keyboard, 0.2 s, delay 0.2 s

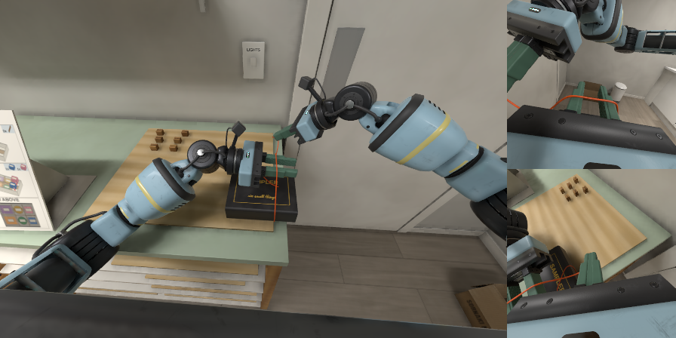R 73 334 440, -66 67 33, 44 0 90, 0. L 91 335 316, 99 8 -8, -8 0 -100, 26. Base. Head 4 47. Camera 1379, 0 73 68, 100 0 0

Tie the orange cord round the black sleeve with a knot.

R> d8 f15 s36 i1 q6 j3
